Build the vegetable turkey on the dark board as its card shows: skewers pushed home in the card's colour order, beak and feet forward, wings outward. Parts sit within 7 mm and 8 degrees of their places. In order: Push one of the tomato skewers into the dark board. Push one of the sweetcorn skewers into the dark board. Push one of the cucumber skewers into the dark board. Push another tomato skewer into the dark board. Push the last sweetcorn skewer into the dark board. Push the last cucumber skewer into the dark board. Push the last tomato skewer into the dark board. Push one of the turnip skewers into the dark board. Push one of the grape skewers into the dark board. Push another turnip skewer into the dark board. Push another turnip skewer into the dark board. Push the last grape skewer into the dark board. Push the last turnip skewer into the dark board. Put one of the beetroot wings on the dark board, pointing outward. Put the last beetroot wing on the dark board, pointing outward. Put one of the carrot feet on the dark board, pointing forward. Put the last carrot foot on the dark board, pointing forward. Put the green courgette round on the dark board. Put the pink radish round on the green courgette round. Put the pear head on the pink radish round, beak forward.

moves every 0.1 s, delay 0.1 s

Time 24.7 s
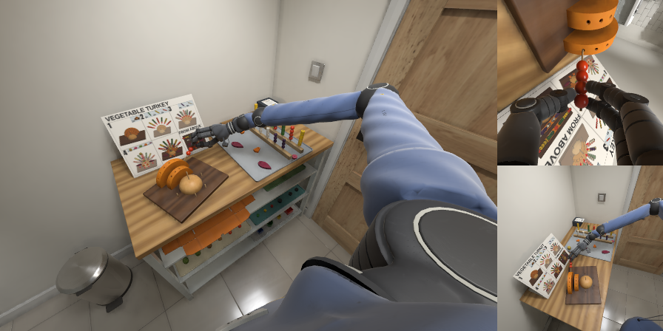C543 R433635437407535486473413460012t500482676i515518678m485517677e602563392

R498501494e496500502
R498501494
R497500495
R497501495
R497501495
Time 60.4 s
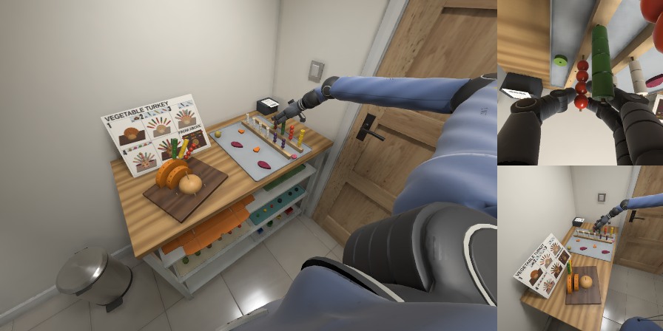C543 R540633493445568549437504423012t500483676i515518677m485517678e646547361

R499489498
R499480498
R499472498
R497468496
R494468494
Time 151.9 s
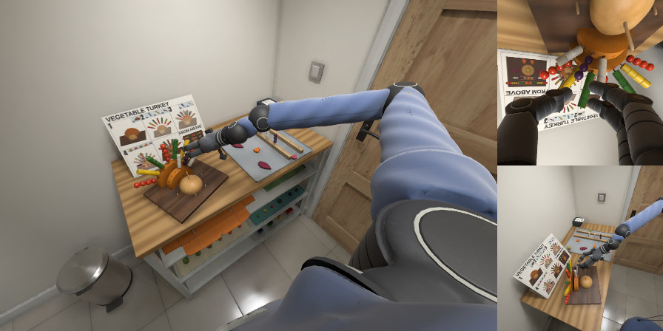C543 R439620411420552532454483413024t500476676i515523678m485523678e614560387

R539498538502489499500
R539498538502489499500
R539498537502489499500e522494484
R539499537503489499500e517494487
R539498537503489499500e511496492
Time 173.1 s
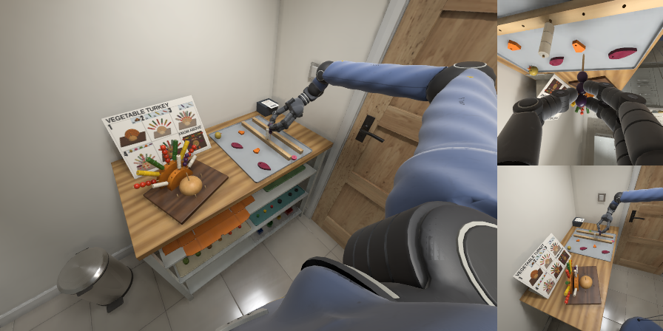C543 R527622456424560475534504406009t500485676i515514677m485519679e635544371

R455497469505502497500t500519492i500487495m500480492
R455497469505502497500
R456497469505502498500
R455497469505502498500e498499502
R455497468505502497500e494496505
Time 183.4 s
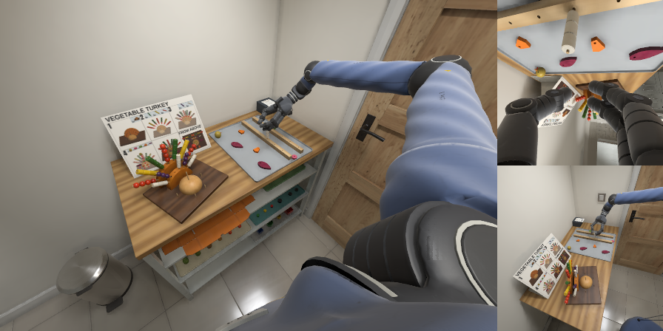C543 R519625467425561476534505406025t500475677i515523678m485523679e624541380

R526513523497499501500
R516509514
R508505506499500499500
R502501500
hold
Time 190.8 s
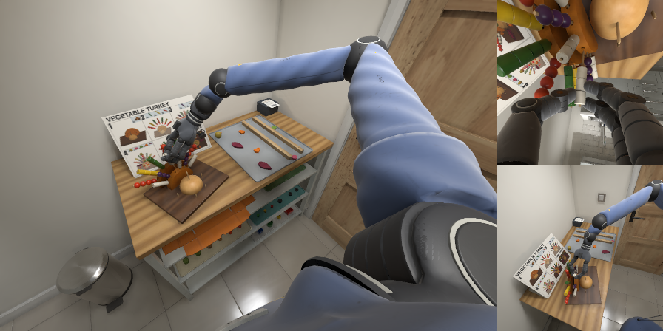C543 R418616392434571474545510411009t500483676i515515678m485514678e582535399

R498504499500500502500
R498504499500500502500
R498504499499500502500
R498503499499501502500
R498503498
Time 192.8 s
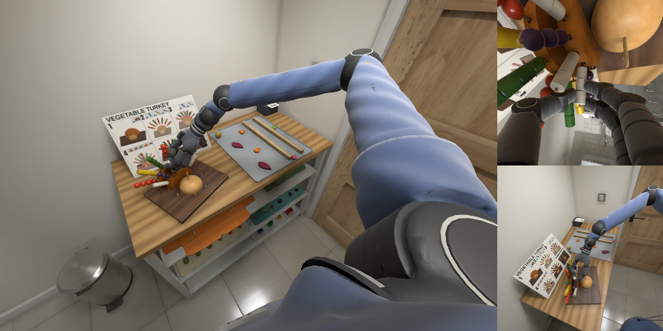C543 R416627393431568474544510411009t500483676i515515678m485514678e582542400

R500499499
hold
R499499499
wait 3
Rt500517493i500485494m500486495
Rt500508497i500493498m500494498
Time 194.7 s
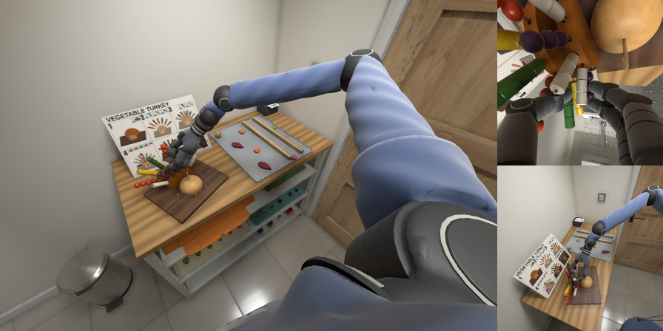C543 R417627393431568474544510411024t500476676i515523678m485523678e582542400

R506486500501500499500
R511481502501499498500t500498500i500501500m500501500
R518480505502499494500t500492500i500507500m500507500
R524483507504500490500i500507500m500507500
R529486509505500487500e501468495
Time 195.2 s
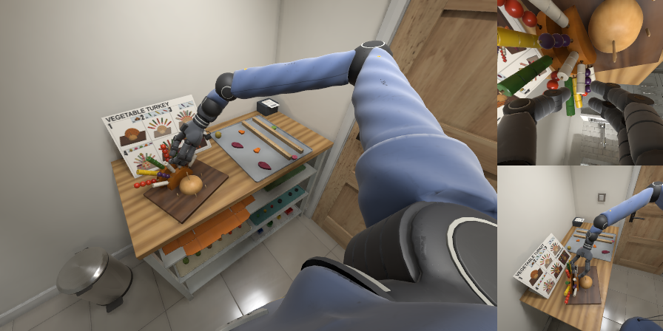C543 R424619395436572475545510411033t500471676i515527678m485527678e585537398

R533489511506500484500e496465495
R532491511506500483500
R529493510506499484500
R522494508505499488500
R515495505503500491500
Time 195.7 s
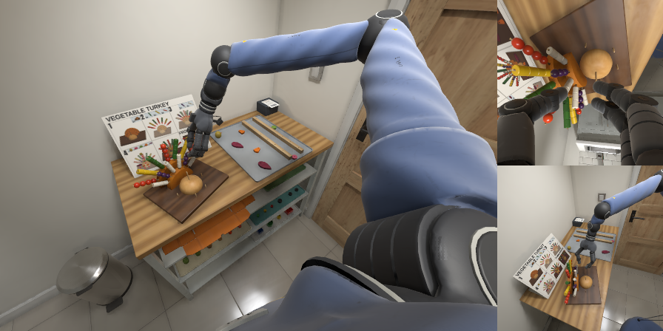C543 R441615401457589484548507412039t500468676i515530678m485530678e585521396

R509497502
R503499500501500497500
hold
hold
R499498498
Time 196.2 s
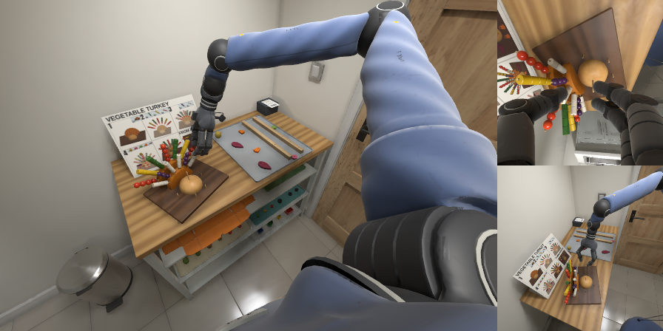C543 R445614403462591486548506412039t500468676i515530678m485530678e583517395

Rt500495502i500505501m500505501
Rt500478506i500522505m500522505
Rt500461505i500542504m500539504
Rt500450498i500545499m500544499
Rt500462495i500538495m500538495
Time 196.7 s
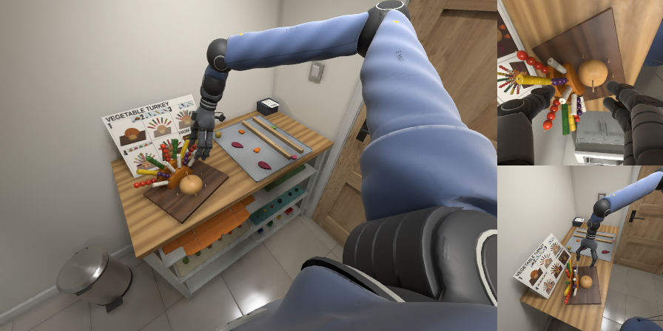C543 R445614403462592486548506412101t500438683i515562684m485560684e583516395

Rt500481495i500521495m500523495
Rt500492497m500511497
hold
Rt500500499i500500499m500499499
R500500500500501500500t500510500i500491500m500490500
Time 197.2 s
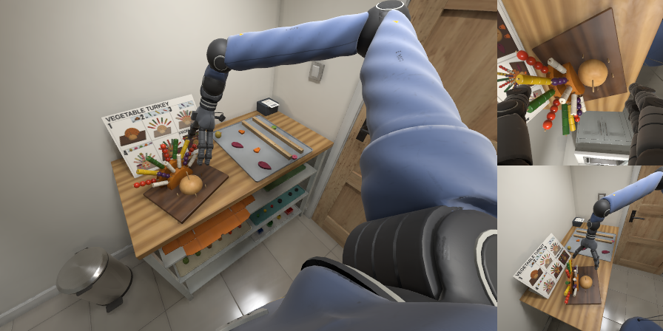C543 R445614403463592486548506412152t500408677i515590678m485590678e583516395

R502501502500502499500t500512500i500488500m500488500
R504503506500503499500t500511500i500489500m500489500
R506505510500504498500t500508500i500490500m500489500
R508507512500506497500t500507500i500489500m500489500
R509507514500507497500t500506500i500489500m500489500e499502501
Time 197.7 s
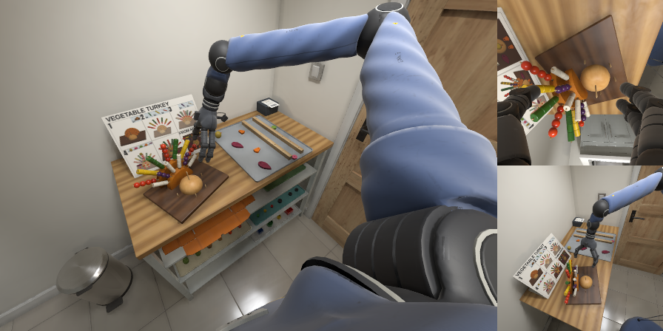C543 R447617407464592487543504410126t500424677i515573679m485572678e583517395

R509508515500507497500t500506500i500489500m500489500e498501501
R509508514500507496500t500507500i500489500m500489500
R509508514500507496500t500508500i500489500m500489500
R509507515500507497500t500508500i500489500m500489500
R510508514500507497500t500509499i500489499m500488497
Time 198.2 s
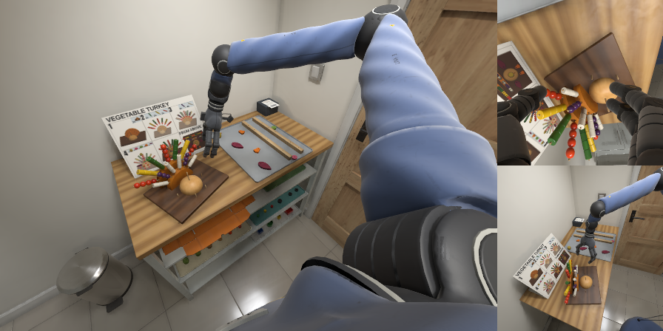C543 R452622416468594491530501405098t500435677i515556678m485555678e583518396

R510508514501507496500t500509499i500488493m500488492
R509507515501507496500t500509500i500488488m500488486
R508507514500507497500t500509500i500488484m500489485
R509508514500507497500t500512494i500496493m500496493
R510508515500507496500t500512489i500497494m500498496e494502502
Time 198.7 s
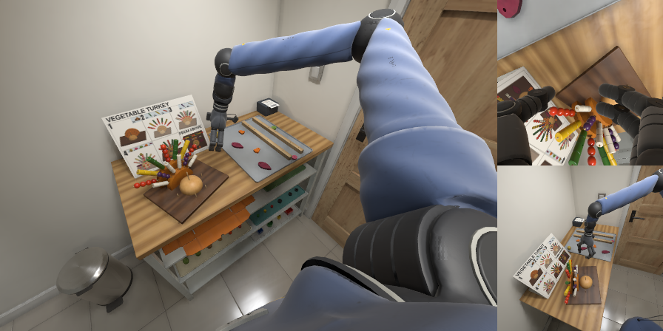C543 R458628425473596494517499401063t500449676i515535664m485535662e582520396

R509508515500507496500t500512485e493500502
R508507515500507497500t500510492i500499498m500499498
R509507514501507497500t500498501i500500499m500500499
R510508514501507496500t500499500
R510508515500507496500t500502496i500499499m500499500
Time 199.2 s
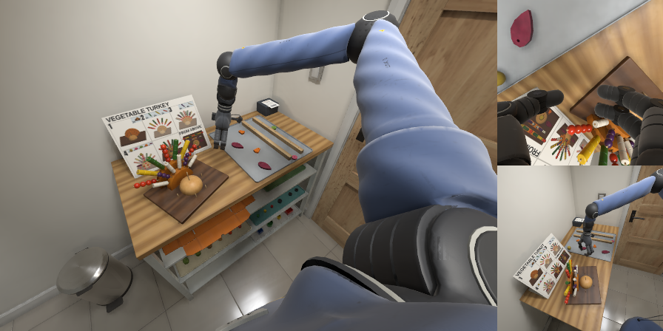C543 R463633434479598497503498400049t500462665i515534660m485534660e580521397

R509507515500507497500t500506498i500495499m500496499
R508507514500507497500t500501498i500500501m500500501
R509507515500507496500t500499498i500501500m500501500
R509507515500507496500t500499497
R509508514501507496500i500501500m500501500e492502502
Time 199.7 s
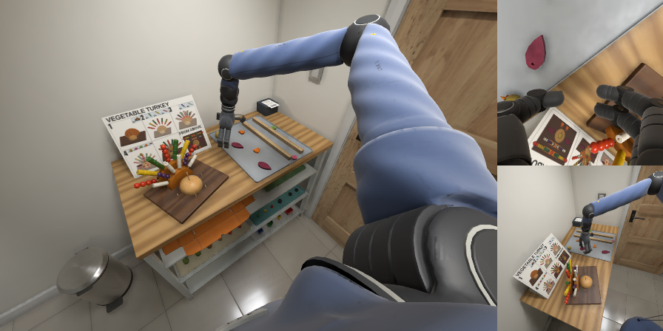C543 R469638443485599498490497401046t500465660i515533660m485533660e577523398

R509508514501507497500
R509507515500507497500
R509507515500507496500
R509508515500507496500
R509508515501507497500
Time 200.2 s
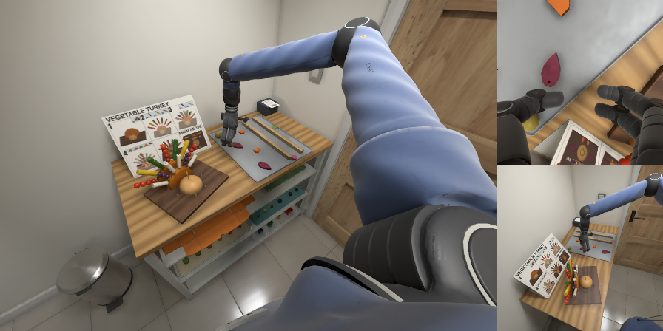C543 R474643452491600499476497403046t500465658i515533660m485533660e572525399

R510507515501507497500
R510507514500507496500
R508508514500507496500
R507508514500506497500
R508507512501505497500
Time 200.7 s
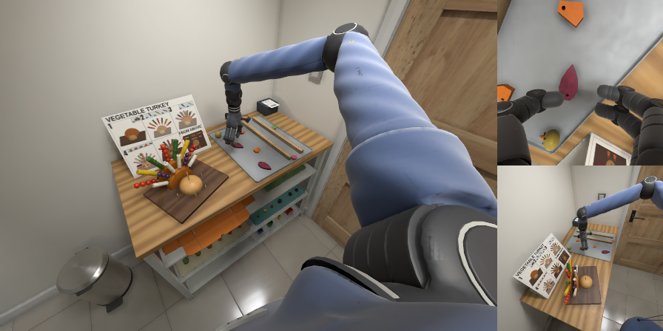C543 R479649462497600500463498407046t500465658i515533660m485533660e567528401

R506506508501504498500e490504502
R503504504500503499500
R501501501
R500500499501500499500
hold
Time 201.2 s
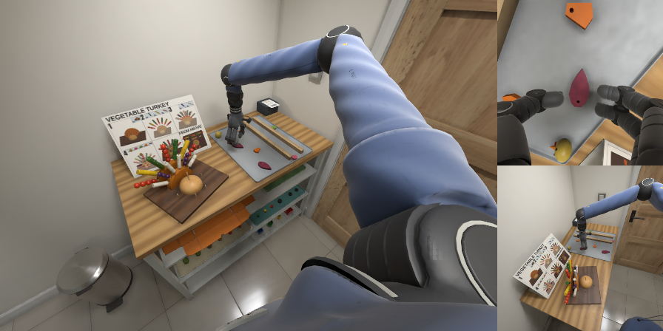C543 R482652465499600499458499409046t500465658i515533660m485533660e564529401

hold
hold
hold
R500498499
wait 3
R501499498
R501502498
R501503498
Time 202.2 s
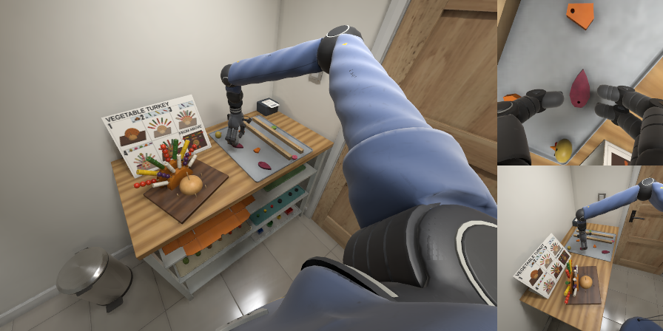C543 R482652465500600500458500409046t500465658i515533660m485533660e564529402

R500503498
R500503498
R501503498
R501503498
R500503498
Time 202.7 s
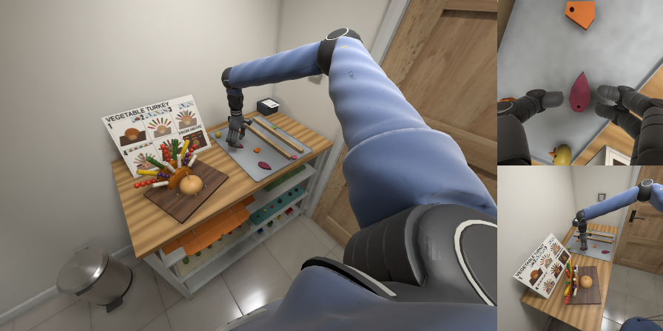C543 R483655465500600500458500409046t500465658i515533660m485533660e564531402

R500504498
R500504498
R500504498
R499503498
R499503498
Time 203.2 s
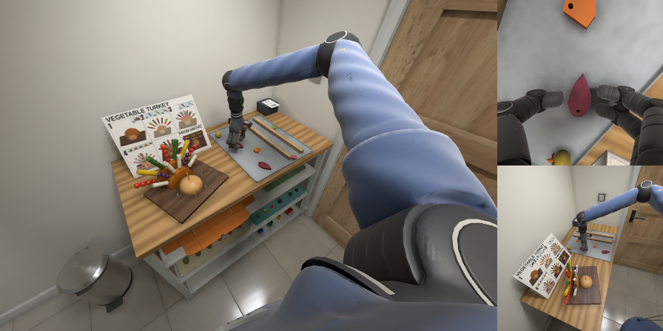C543 R483658465500600500458500409046t500465658i515533660m485533660e564532402

R500503499
R500503499
R500503499
R500503499500500500500
R500504498
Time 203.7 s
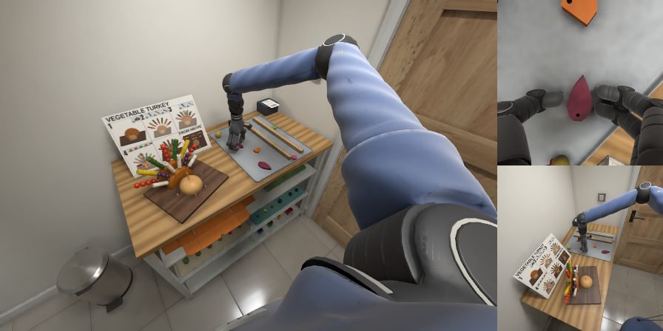C543 R483661465500600500458500409046t500465658i515533660m485533660e563534402

R500504498
R500503499
R500498499
hold
hold
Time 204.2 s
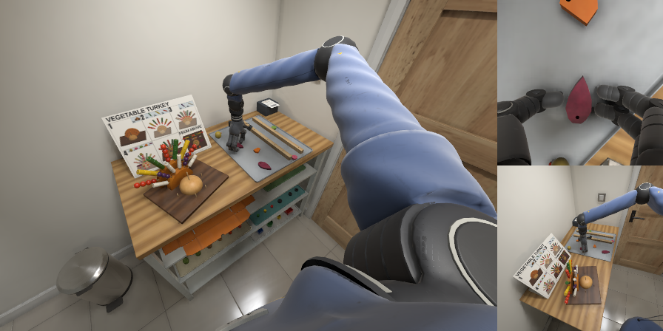C543 R483662465500600500458500409046t500465658i515534660m485533660e563535403

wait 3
R500498499t500504500i500495500m500495500
R500497499
Rt500505500i500495500m500495500
Rt500505500i500495500m500495500
Ri500495500m500495500
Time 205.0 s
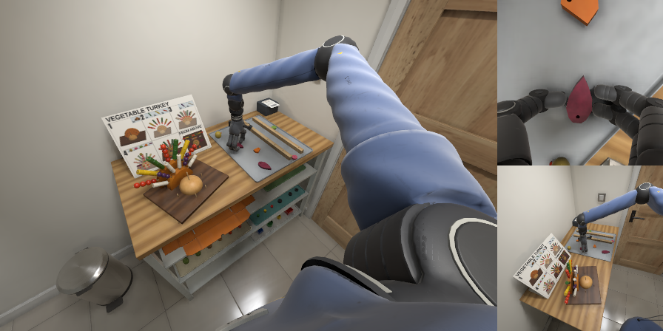C543 R483662465500600500458500409037t500469658i515529660m485529660e563535402

Rt500500501i500495500m500499500
Rt500498500i500495500m500501500
Ri500495500
Ri500495500
Ri500499500
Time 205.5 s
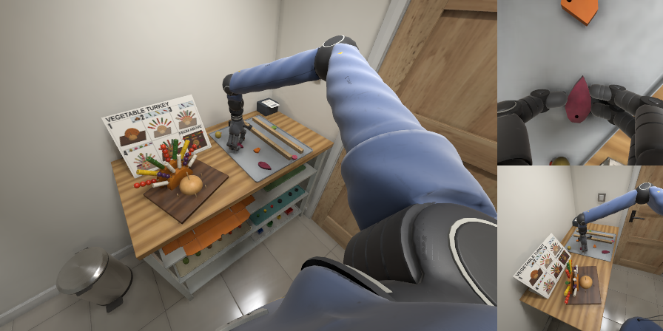C543 R483662465500600500458500409032t500470659i515522660m485528660e563535402

Rt500504499m500498499
Rt500505499i500500499m500497499
Ri500499499
Ri500498499
Rt500503499i500497499m500497499
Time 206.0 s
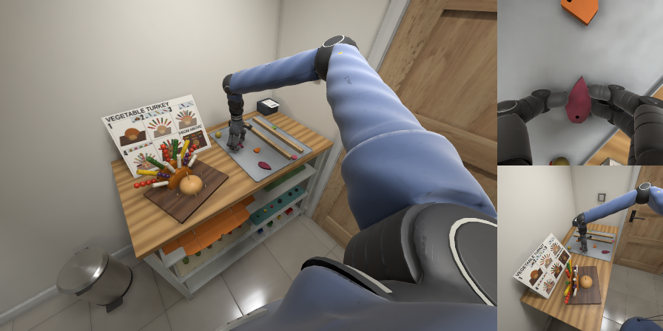C543 R483662465500600500458500409030t500471659i515521660m485527660e563535402

R500496498t500504499
R500493499t500505499i500496499m500495499
R499489498t500505498
R497483494500498500500t500505498i500495499
R494479489500496500500i500495498
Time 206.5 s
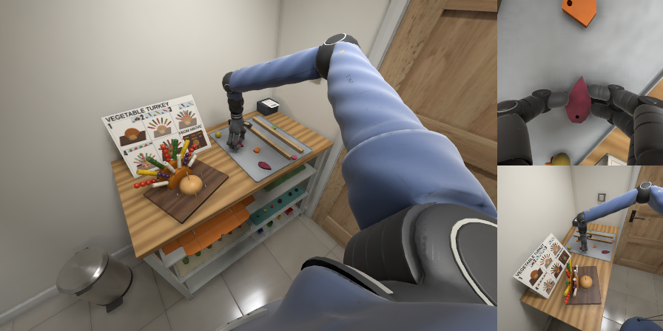C543 R483659464500600500458500409029t500472659i515520660m485526660e564534402

R488481480500492500500t500506498m500495498
R483485470500488500500
R479489463500485499500e494490499
R477492459499483499500t500506497e492490499
R476493457499482500500e492494500
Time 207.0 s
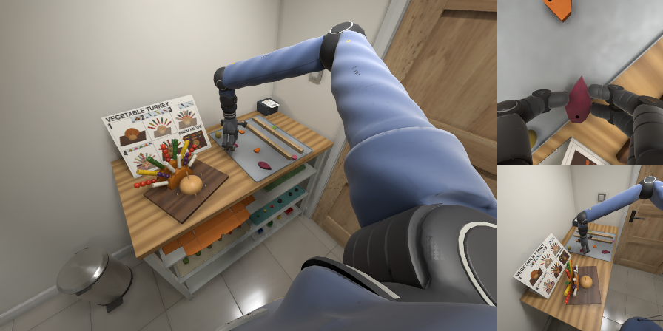C543 R474651450500600501479501402028t500472659i515520660m485526660e565527401

R477493457499483500500t500507497m500494498e492495500
R477494457499483500500i500494497e489494500
R476494457499482500500e488493500
R475492457499482500500
R476493458499483500500
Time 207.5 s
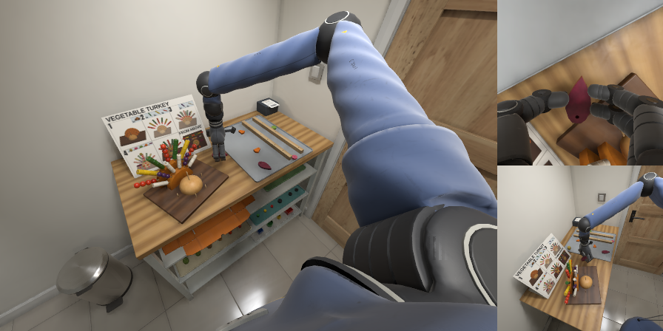C543 R461648427500600501513501401028t500472659i515520660m485526660e559522401

R477495459499484500500
R479496462499485500500
R484501469499487500500e484498500
R488506478499491501500
R494507488500496501500
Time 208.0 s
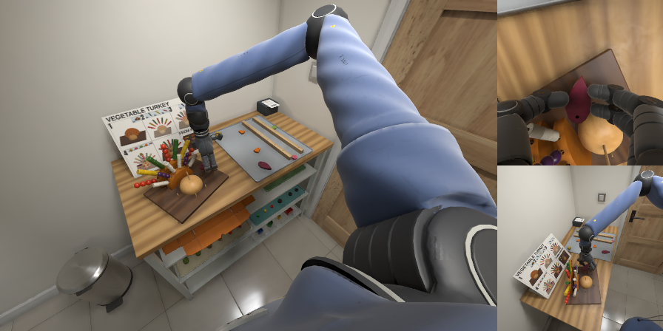C543 R451648408500600500541500409028t500472659i515520660m485526660e550519401

R498506495500499500500
R499503498
hold
hold
hold
R501499498
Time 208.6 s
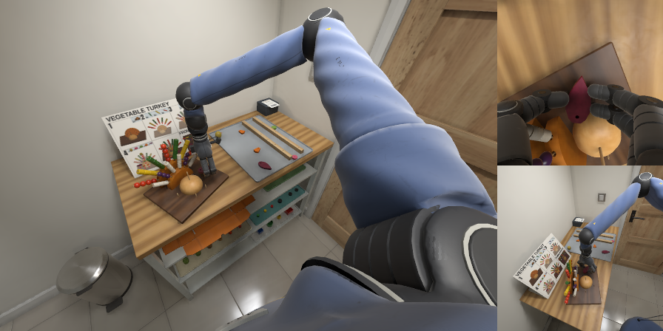C543 R450650406500600500542500409028t500472659i515520660m485526660e548520401

R502501498
R502503498
R501503499
R500503499
R500504498
